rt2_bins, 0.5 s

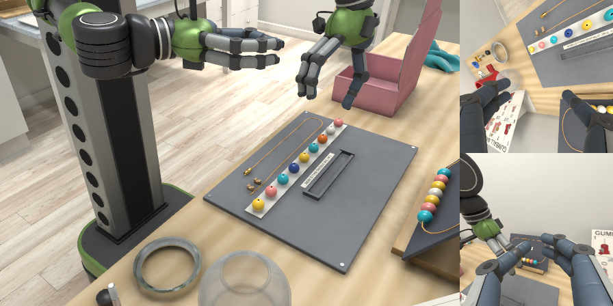R 560 -166 333, 93 36 -2, 36 -93 4, 14, tips 0 -16 146, 12 15 147, -12 15 147. L 614 -52 228, 1 -47 -88, 46 78 -42, 79, tips 0 49 146, 12 -47 147, -12 -47 147. Base. Camera 824 -615 523, -49 65 -59, 80 60 0

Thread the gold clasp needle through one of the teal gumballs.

0 128 127 129 129 128 127 226 128 128 128 128 128 128 128 128 128 112 131 133 155 110 64 94 128 128 128 128 128 128 128 128 128 128 128 128
